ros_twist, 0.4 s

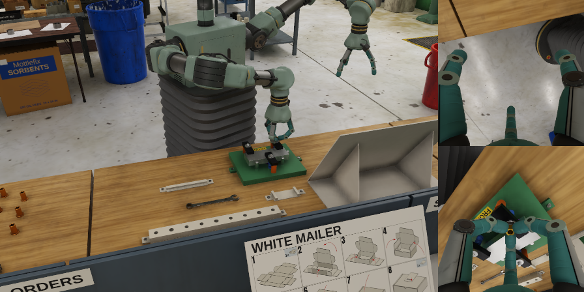R 418 43 72, -1 0 -100, 100 -2 -1, 8, tips 0 -13 132, 10 6 131, -10 5 132. L 375 477 234, 0 0 -100, 0 -100 0, 142, tips 0 82 147, 71 -41 147, -71 -41 147. Base. Camera 1321 -791 788, -72 46 -52, 56 83 -3

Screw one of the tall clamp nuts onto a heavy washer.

right_twist: {linear: {x: 0.000, y: -0.001, z: 0.000}, angular: {x: -0.03, y: 0.00, z: -2.01}}
right_gripper: {position: 0.000}
right_thumb: {thumb_x: 0.000, thumb_y: 0.000, thumb_z: 0.000}
right_index: {index_x: 0.000, index_y: 0.000, index_z: 0.000}
right_middle: {middle_x: 0.000, middle_y: 0.000, middle_z: 0.000}
left_twist: {linear: {x: 0.000, y: 0.000, z: 0.000}, angular: {x: 0.00, y: 0.00, z: 0.00}}
left_gripper: {position: 0.142}
left_thumb: {thumb_x: 0.000, thumb_y: 0.000, thumb_z: 0.000}
left_index: {index_x: 0.000, index_y: 0.000, index_z: 0.000}
left_middle: {middle_x: 0.000, middle_y: 0.000, middle_z: 0.000}
cmd_vel: {linear: {x: 0.000, y: 0.000}, angular: {z: 0.000}}
